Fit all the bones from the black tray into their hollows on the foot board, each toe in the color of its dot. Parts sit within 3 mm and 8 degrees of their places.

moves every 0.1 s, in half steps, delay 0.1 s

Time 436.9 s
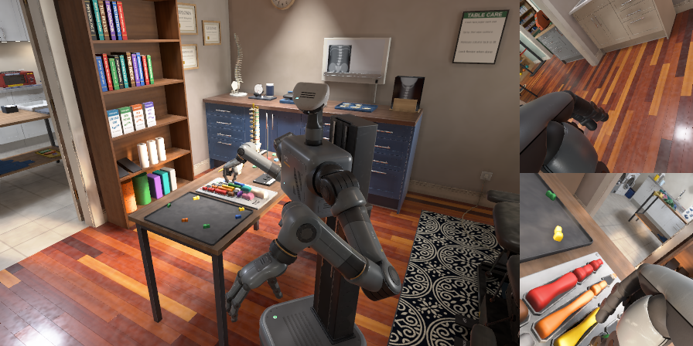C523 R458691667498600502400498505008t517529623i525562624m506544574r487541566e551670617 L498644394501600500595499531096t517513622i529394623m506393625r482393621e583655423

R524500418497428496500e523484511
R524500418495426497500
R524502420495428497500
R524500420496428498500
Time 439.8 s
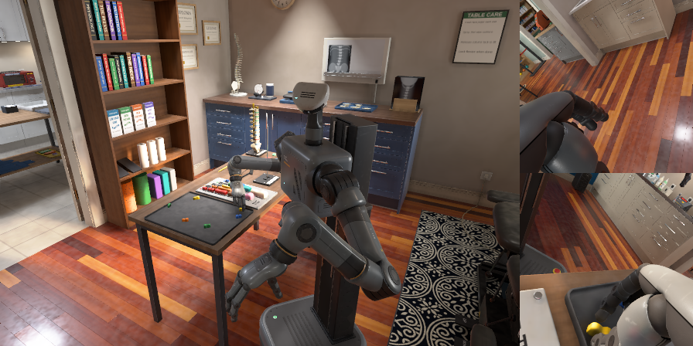C523 R476702609504600494515494401003t517533624i525561625m506544575r487540567e554654635 L498644394501600500595499531096t517513622i529394623m506393625r482393621e583655423

Rt500505500i499496500
Rt500505500i499495500
Rt501503499i500497499
R500498500t501506497i499494497m500500498r500500498
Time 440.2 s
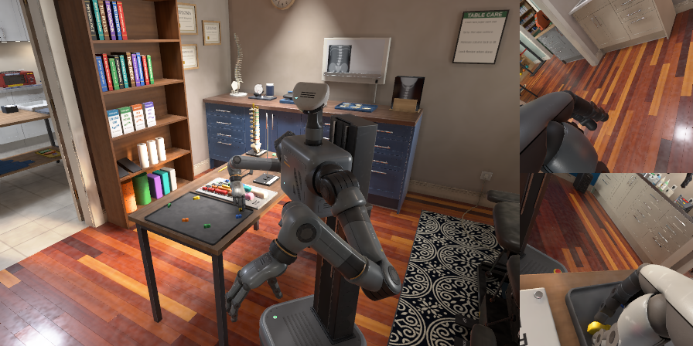C523 R476702609504600494515494401000t516536624i525559626m506544575r487540567e554654635 L498644394501600500595499531096t517513622i529394623m506393625r482393621e583655423

R500492500t502510496i499490496m500500497r500500497
R499482502500502500500m500500497
R496468503500506500500m500500497r500500497
R495458506500512500500m500500497r500500497
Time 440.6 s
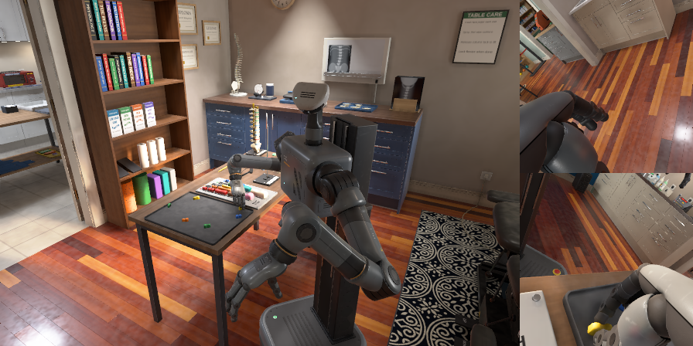C523 R476698610504600494513494401000t516537623i524557625m506544572r487540564e555653635 L498644394501600500595499531096t517513622i529394623m506393625r482393621e583655423

R489460519501528498500m500500497r500500497
R484466528502546496500
R479478539504562497500m500500497r500500497
R474488545504570497500
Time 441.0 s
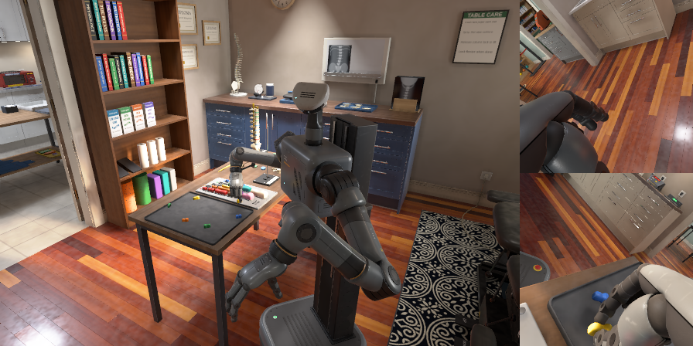C523 R472691615504600495481496402000t516537623i524557625m506544568r487540560e558653633 L498644394501600500595499531096t517513622i529394623m506393625r482393621e583655423

R471496546504574497500
R472500544506576496500m500500497r500501498
R474500545506576496500
R473500547505574498500
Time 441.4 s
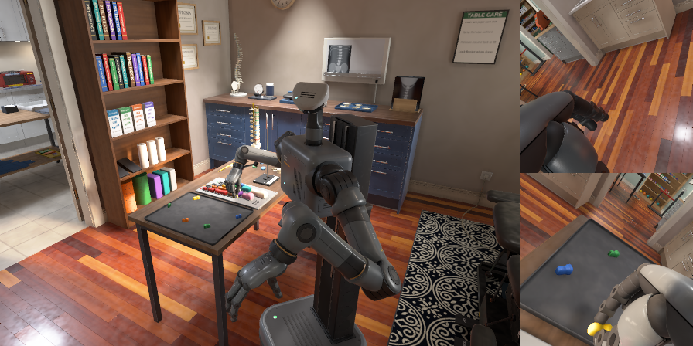C523 R466690625504600496431500427000t516537623i524557625m506544565r487541558e564656628 L498644394501600500595499531096t517513622i529394623m506393625r482393621e583655423

R473500547504574500500t503509497m500501498r500501499
R471500546504576500500e505526467
R472500544507576499500e496530467
R472500544507574499500e487530471
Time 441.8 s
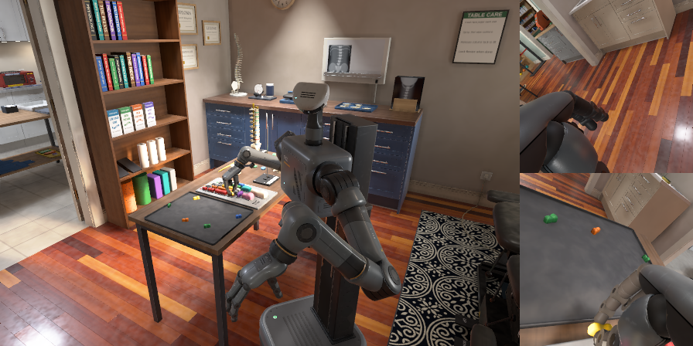C523 R460690636504600498403503476000t516537623i524557625m506545563r487542557e565660622 L498644394501600500595499531096t517513622i529394623m506393625r482393621e583655423

R470500543507574499500e476534472
R469500545507576499500
R471502546504576500500
R472502544506576501500
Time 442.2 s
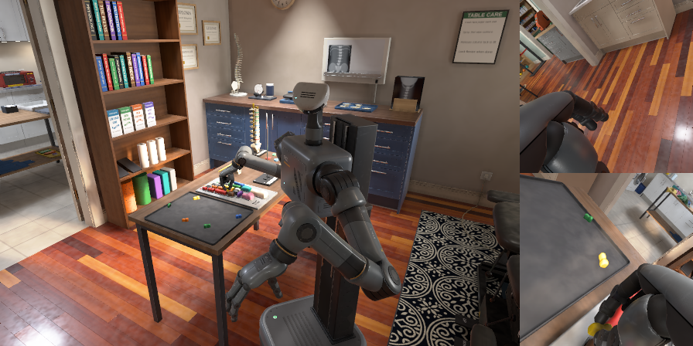C523 R454690646504600499405504532000t516537623i524557625m506545563r487542557e557668617 L498644394501600500595499531096t517513622i529394623m506393625r482393621e583655423

R472500544507576499500
R470500543507574499500
R469500545506574501500
R469500545506576501500
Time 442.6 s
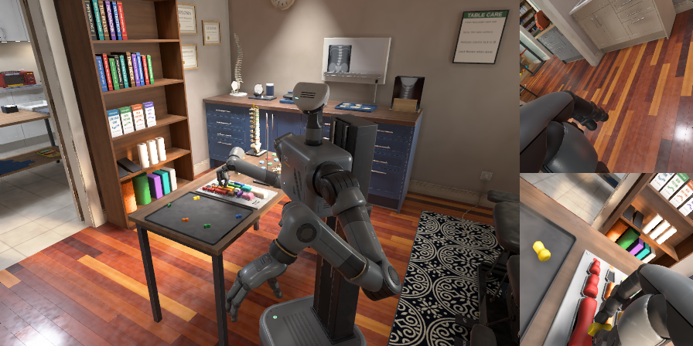C523 R448690656503600501437501578000t516537623i524557625m506545563r487542557e542675613 L498644394501600500595499531096t517513622i529394623m506393625r482393621e583655423

R470500543507576499500
R470500543505574498500
R469500545506574501500e403496503
R471500546506576501500e402486505
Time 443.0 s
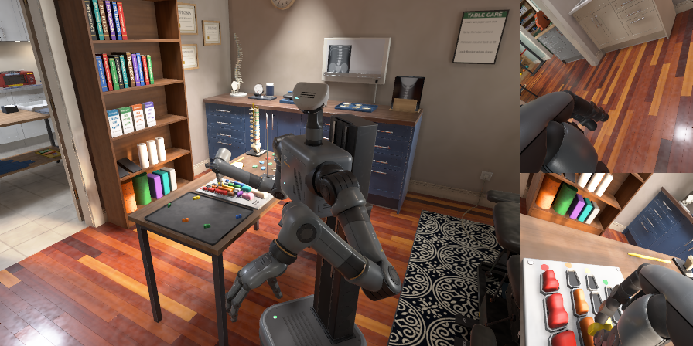C523 R442691666503600502489498599000t516537623i524557625m506545563r487542557e522676612 L498644394501600500595499531096t517513622i529394623m506393625r482393621e583655423

R471498546506576501500e396478503
R469498545505576503500t504509497i499490496r500501500e394470502
R471500546505574503500
R472502544505574503500
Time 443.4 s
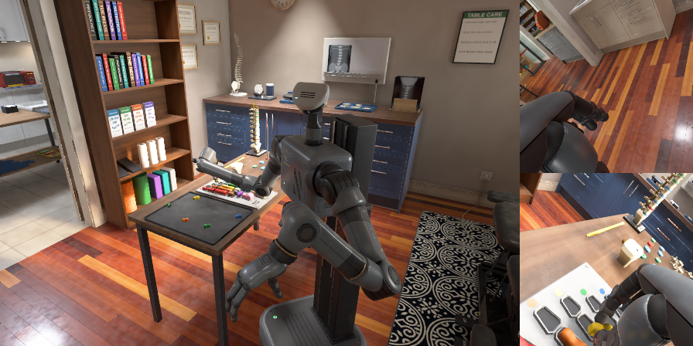C523 R435691676504600504544495590000t516537623i524557624m506545563r486543557e499670613 L498644394501600500595499531096t517513622i529394623m506393625r482393621e583655423

R473508540505570503500
R476516535504560502500
R485526526504542502500
R492532516504526502500
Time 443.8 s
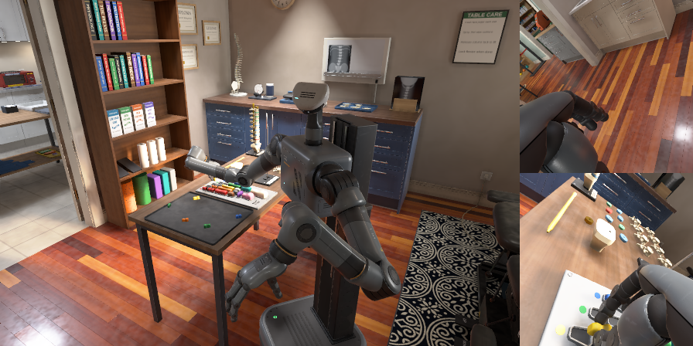C523 R430694684504600505579494561000t516536623i524557624m506545563r486543557e481657614 L498644394501600500595499531096t517513622i529394623m506393625r482393621e583655423

R499522506502512501500
R499506502
hold
R500500500
R500502500500498500500
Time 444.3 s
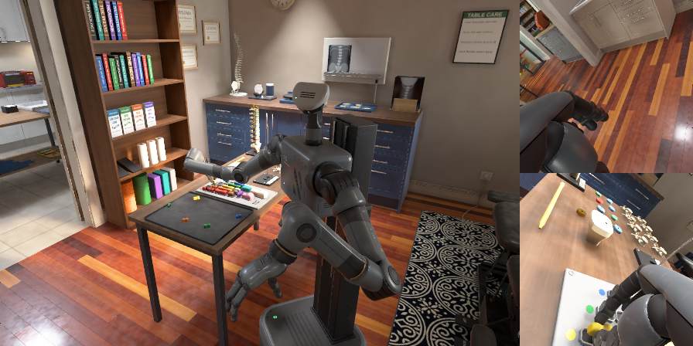C523 R430696685504600506582493557000t516536623i524557624m506545563r486543557e479655614 L498644394501600500595499531096t517513622i529394623m506393625r482393621e583655423

R498508499498490499500
R498514499498484499500
R498518499500488500500
R500514500
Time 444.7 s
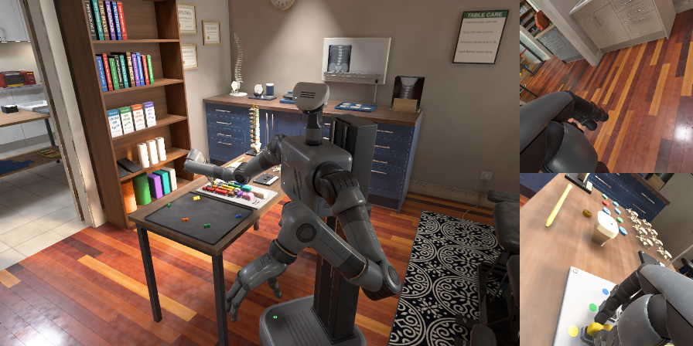C523 R430699684504600505577493563000t516536623i524557624m506545563r486543557e481657614 L498644394501600500595499531096t517513622i529394623m506393625r482393621e583655423

R500508500
hold
hold
Rt502507498i499493497
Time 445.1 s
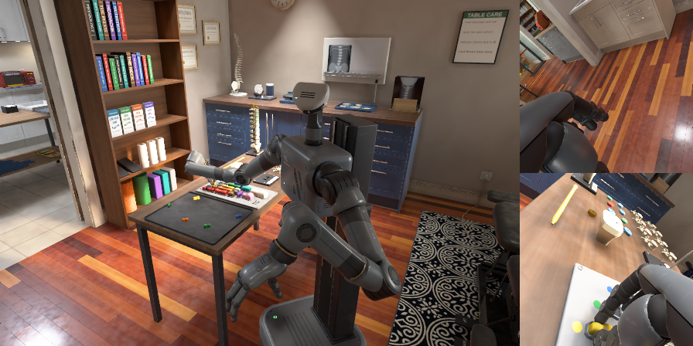C523 R429700684504600506577493564000t516537623i524557624m506545563r486543557e481657614 L498644394501600500595499531096t517513622i529394623m506393625r482393621e583655423

Rt501502499i500498499
Rt500499500i500501500
Rt500499500i500501500
Rt500498500i500502500
Rt500497500i500502500
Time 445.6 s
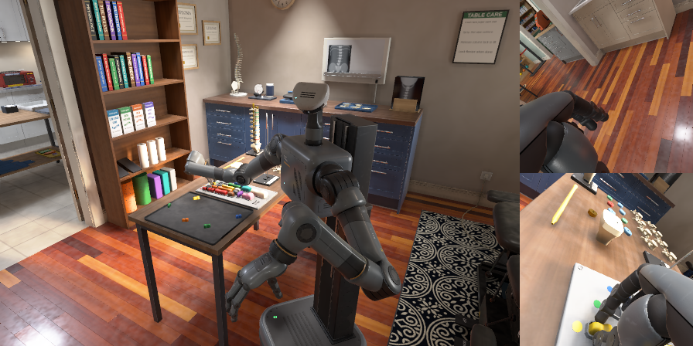C523 R429700684504600506577494564000t516535623i525559625m506545563r486543557e481657614 L498644394501600500595499531096t517513622i529394623m506393625r482393621e583655423

R500492500t500493500i500505500m500500502r500499501
R499482497t501486500i501510500m500499506r500499505
R494472490500498500500t501489500m500500506r500497507
R482468478500494500500m500500506r500498507
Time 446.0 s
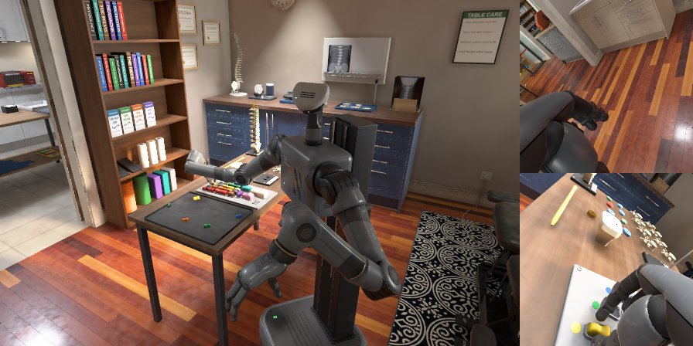C523 R429698684504600506577494564013t517526623i525567625m506544567r487542560e481657613 L498644394501600500595499531096t517513622i529394623m506393625r482393621e583655423

R466472456500488500500m500500506r500499505
R449482435498484499500t500500501
R437492420498480499500t500500501m500499503
R428496411498478499500m500500502r500500501
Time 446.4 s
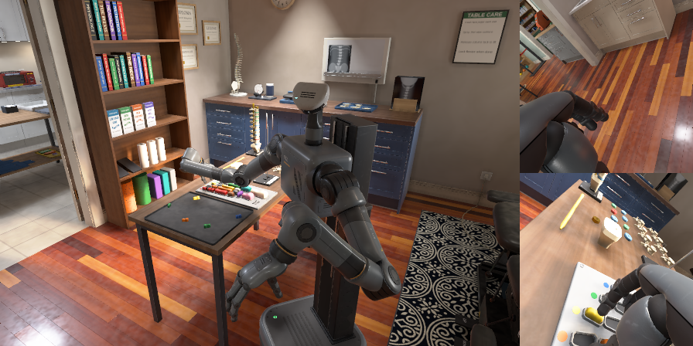C523 R421693673503600505570494571019t517522623i526570625m506544573r487540566e478658608 L498644394501600500595499531096t517513622i529394623m506393625r482393621e583655423

R426500406498476499500
R425500403499476502500
R424500405499476502500
R425500408497476501500
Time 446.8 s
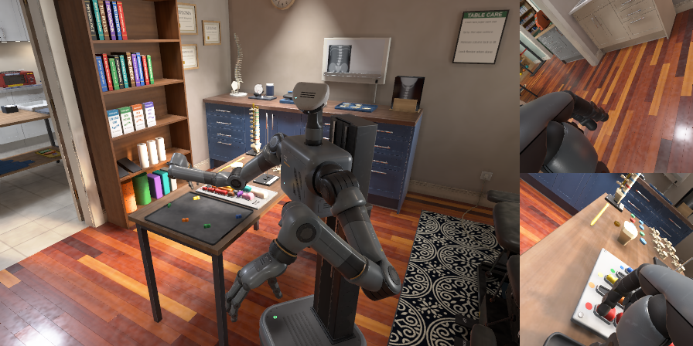C523 R404692653502600505557494582019t517522624i526570625m506544575r487540567e472656597 L498644394501600500595499531096t517513622i529394623m506393625r482393621e583655423

R426500406497476501500
R428500407499476502500
R432502411499478502500
R439506424499480502500
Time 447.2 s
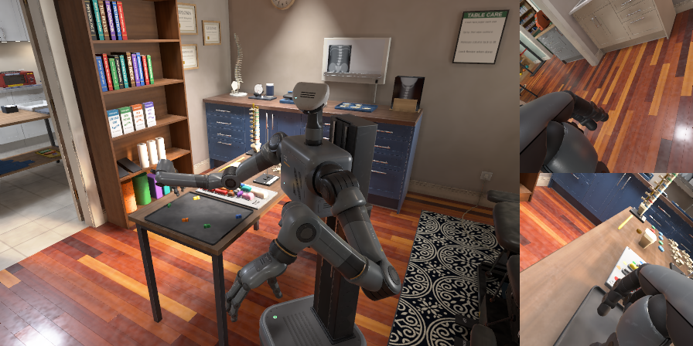C523 R388693632501600505541495591019t517522624i526570625m506544575r487540567e464649587 L498644394501600500595499531096t517513622i529394623m506393625r482393621e583655423

R455514442499486502500
R471520464499492502500
R486516484
R495506496498498499500
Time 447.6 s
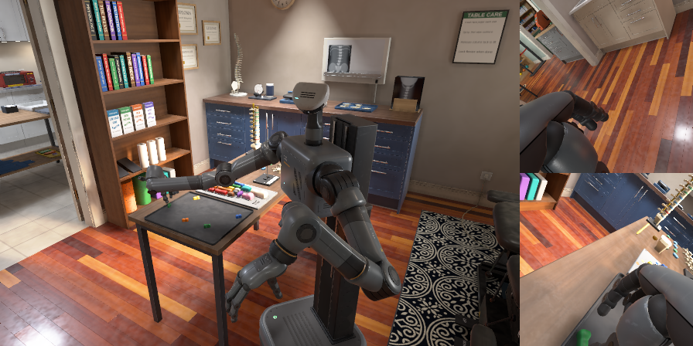C523 R380696621501600505533495594019t517522624i526570625m506544575r487540567e460643582 L498644394501600500595499531096t517513622i529394623m506393625r482393621e583655423

hold
hold
R502514501499498502500
R503526499499496502500
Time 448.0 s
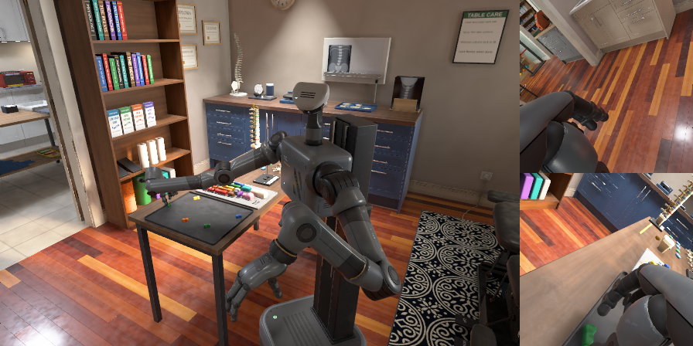C523 R379696621501600504532496595019t517522624i526570625m506544575r487540567e460643582 L498644394501600500595499531096t517513622i529394623m506393625r482393621e583655423

R503528499
R500520500
R500510500
R500502500
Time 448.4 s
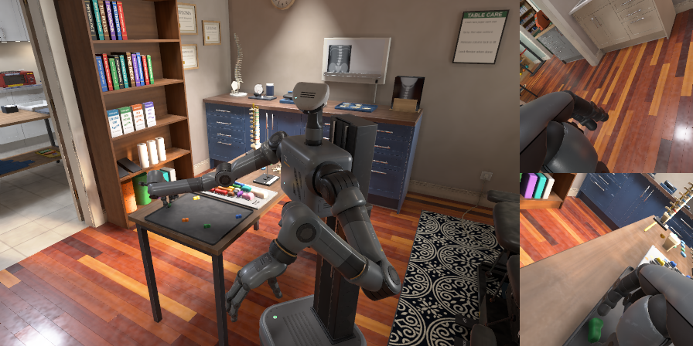C523 R380702621500600504530496595019t517522624i526570625m506544575r487540567e461644582 L498644394501600500595499531096t517513622i529394623m506393625r482393621e583655423

hold
hold
R498502499t500506500i500496500
hold
R498502499
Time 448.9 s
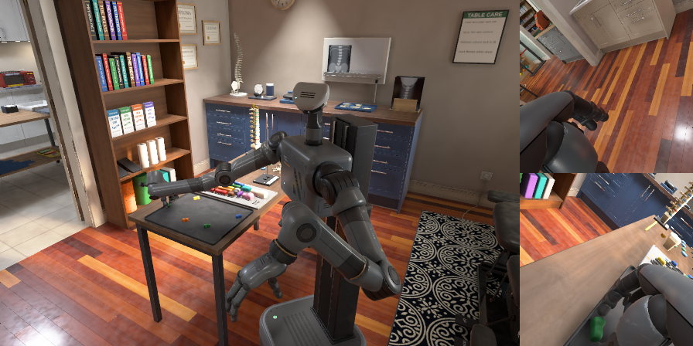C523 R380702621500600504530496595015t517525624i525568625m506544575r487540567e460643582 L498644394501600500595499531096t517513622i529394623m506393625r482393621e583655423

Rt500505500i500496500
Rt500505500
Rt500501500i500501500
Rt501504499i500497499m500500499r500500499
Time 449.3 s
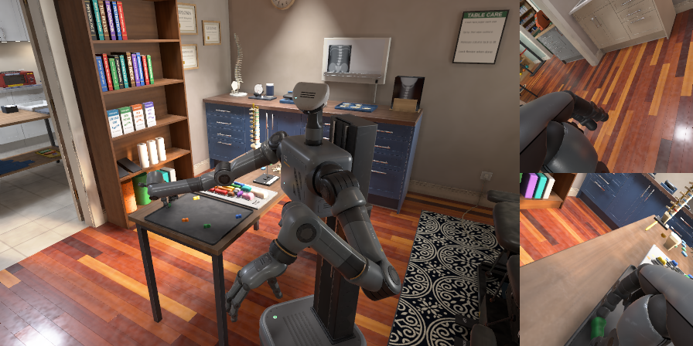C523 R379702621500600504530496595010t517529624i525566625m506544575r487540567e460643582 L498644394501600500595499531096t517513622i529394623m506393625r482393621e583655423

R500498500t501507498i499492498m500500497r500500497
R500492500t501509497i499490497
R500486500m500500497r500500497
R506478501503498499500t501510497i499490497m500500497r500500497
